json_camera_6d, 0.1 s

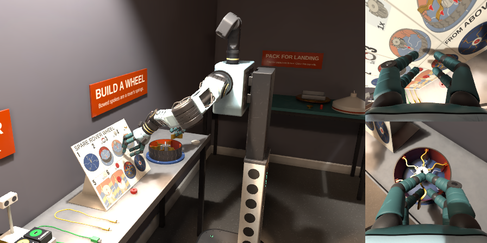R -48 62 1872, -65 76 -2, -35 -27 90, 0, tips 19 -7 131, 19 6 130, -19 7 131, -19 -10 131. L -258 134 1537, -68 68 28, 69 46 55, 28, tips 18 22 132, 19 -22 131, -19 -22 131, -19 22 131. Base. Camera 762, 2 -95 -30
{"right": {"position": [-0.048, 0.062, 1.872], "rotation": [-0.679, -0.585, -0.444, -0.351, -0.273, 0.896], "gripper": 0.000, "thumb": [0.019, -0.007, 0.131], "index": [0.019, 0.006, 0.130], "middle": [-0.019, 0.007, 0.131], "ring": [-0.019, -0.010, 0.131]}, "left": {"position": [-0.258, 0.134, 1.537], "rotation": [-0.244, -0.566, 0.787, 0.694, 0.465, 0.549], "gripper": 0.028, "thumb": [0.018, 0.022, 0.132], "index": [0.019, -0.022, 0.131], "middle": [-0.019, -0.022, 0.131], "ring": [-0.019, 0.022, 0.131]}, "base": [0.000, 0.000, 0.000]}

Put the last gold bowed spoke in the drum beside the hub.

{"right": {"position": [-0.055, 0.075, 1.863], "rotation": [-0.682, -0.634, -0.364, -0.249, -0.267, 0.931], "gripper": 0.000, "thumb": [0.019, -0.004, 0.130], "index": [0.019, 0.003, 0.129], "middle": [-0.019, 0.003, 0.129], "ring": [-0.019, -0.006, 0.129]}, "left": {"position": [-0.258, 0.134, 1.537], "rotation": [-0.244, -0.566, 0.787, 0.694, 0.465, 0.549], "gripper": 0.028, "thumb": [0.018, 0.022, 0.132], "index": [0.019, -0.022, 0.131], "middle": [-0.019, -0.022, 0.131], "ring": [-0.019, 0.022, 0.131]}, "base": [0.000, 0.000, 0.000]}
